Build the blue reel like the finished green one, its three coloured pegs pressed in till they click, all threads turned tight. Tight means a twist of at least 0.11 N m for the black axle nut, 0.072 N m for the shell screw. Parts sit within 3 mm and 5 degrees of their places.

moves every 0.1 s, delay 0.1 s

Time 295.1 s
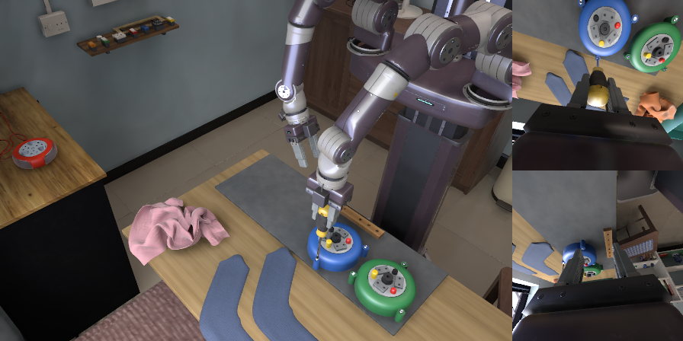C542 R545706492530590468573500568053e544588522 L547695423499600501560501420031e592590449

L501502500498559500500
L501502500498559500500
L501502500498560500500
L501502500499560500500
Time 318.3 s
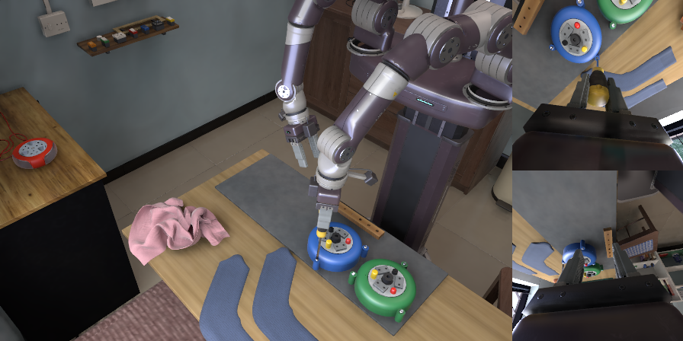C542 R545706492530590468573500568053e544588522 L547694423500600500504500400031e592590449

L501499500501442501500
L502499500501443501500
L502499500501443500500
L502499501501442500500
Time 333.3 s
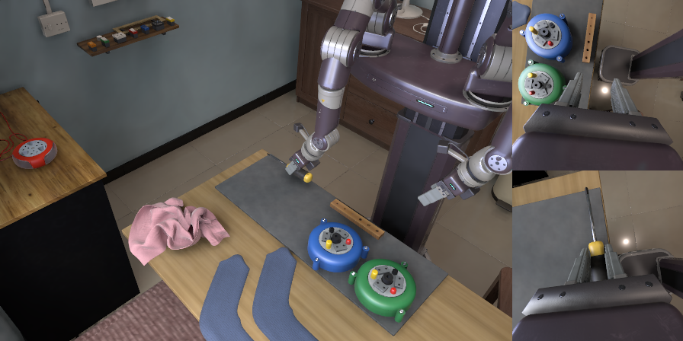C542 R535738519466586537573499569029e558619502 L616693445466587536574501567052e639574432

R500504501
R500505501
R500505501
hold
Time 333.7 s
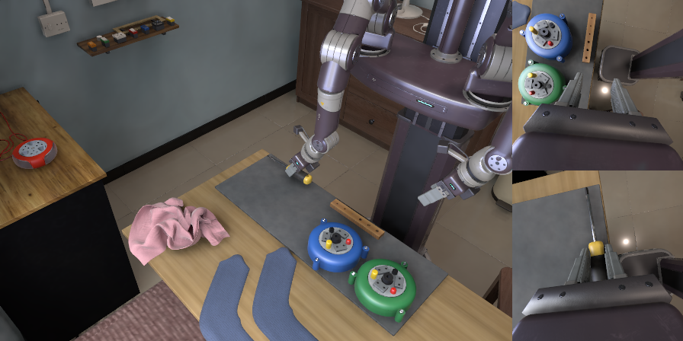C542 R535740519466586537573499569029e558621502 L616693445466587536574501567052e639574432

hold
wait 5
R501499501500500500521
hold
hold
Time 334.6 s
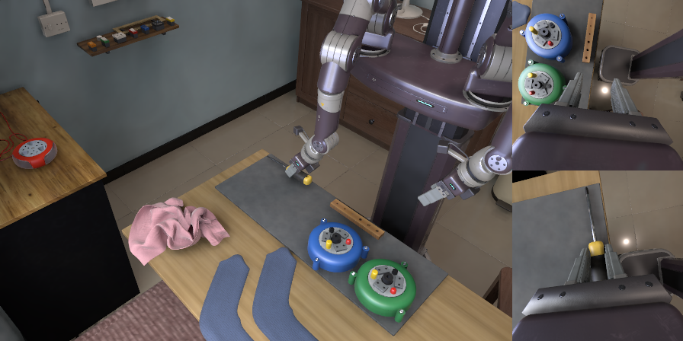C542 R535740519466586537573499569034e558621502 L616693445466587536574501567052e639574432

hold
hold
R500496501
R500490501
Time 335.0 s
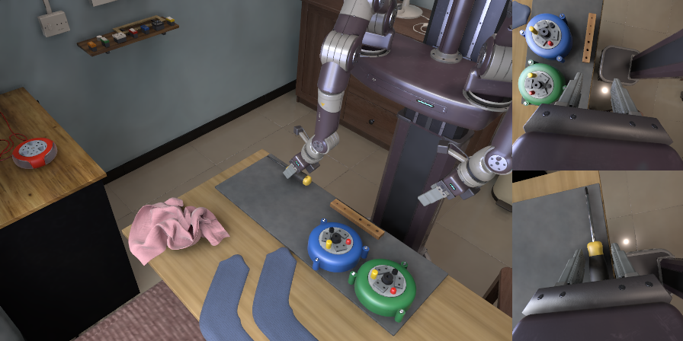C542 R535740519466586537573499569050e558621502 L616693445466587536574501567052e639574432

R500485501
R500482501
R501475502
R503466504
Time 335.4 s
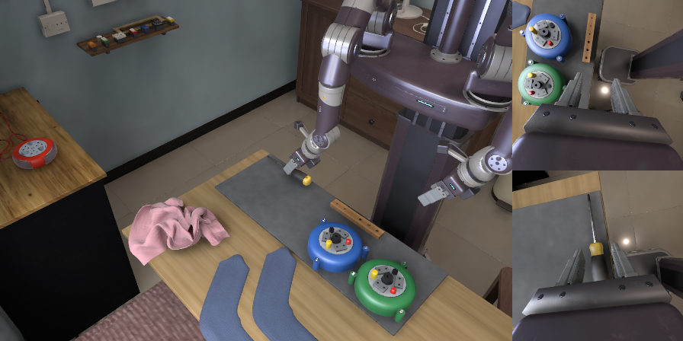C542 R535733519466586537573500569050e559612503 L616693445466587536574501567052e639574432

R507460506
R512458510
R513464512
R510474509
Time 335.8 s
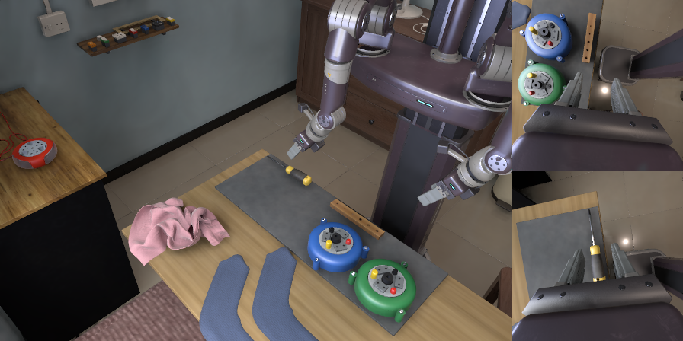C542 R539715521465587536572500569050e563595507 L616693445466587536574501567052e639574432

R506486506
R503495503
hold
R500499501
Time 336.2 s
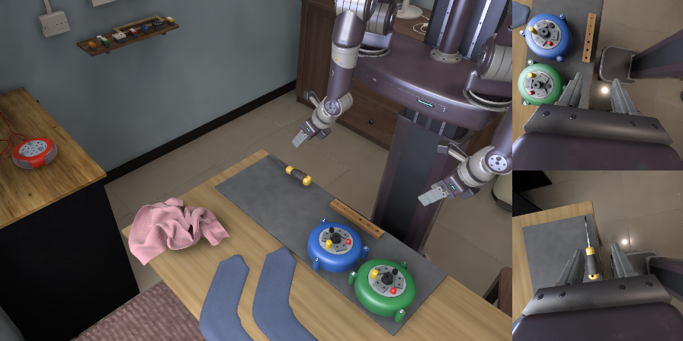C542 R541710523466586537573500569050e565592507 L616693445466587536574501567052e639574432

hold
hold
hold
hold
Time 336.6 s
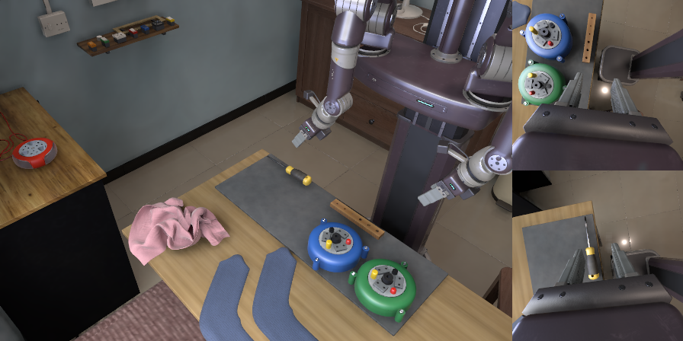C542 R541710523466586537573499569050e564591507 L616693445466587536574501567052e639574432

hold
hold
hold
hold
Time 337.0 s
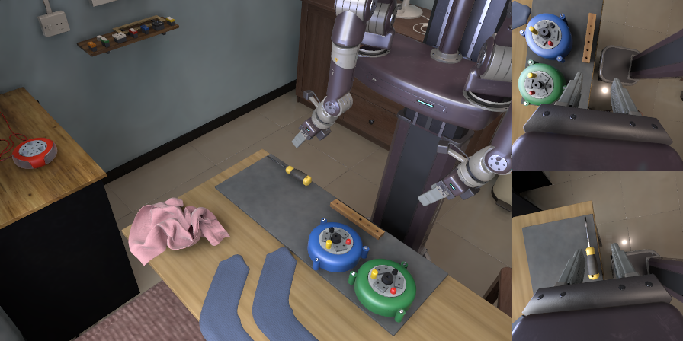C542 R541710523466586537573499569050e564591507 L616693445466587536574501567052e639574432

done
